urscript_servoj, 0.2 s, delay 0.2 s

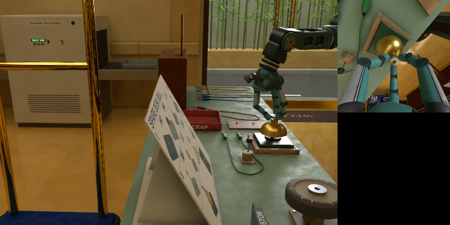R joints 29 49 42 -9 -68 -157, 556 -271 994, -17 21 -96, -61 75 27, 25, tips 0 -20 153, 18 11 154, -17 10 154. Torso joints 830. Base. Camera 1592 106 1323, -75 -59 -29, -62 78 0
servoj([0.5135, 0.8543, 0.7331, -0.1611, -1.1952, -2.7355])
rq_move(213)
set_thumb([0.000, -0.020, 0.153])
set_index([0.018, 0.011, 0.154])
set_middle([-0.017, 0.010, 0.154])
set_torso([0.830])
set_base([0.000, 0.000, 0.0000])

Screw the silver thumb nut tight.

servoj([0.5104, 0.8534, 0.7346, -0.3227, -1.3115, -2.2512])
rq_move(241)
set_thumb([0.000, -0.012, 0.149])
set_index([0.007, 0.004, 0.148])
set_middle([-0.007, 0.004, 0.148])
set_base([0.000, 0.000, -0.0001])
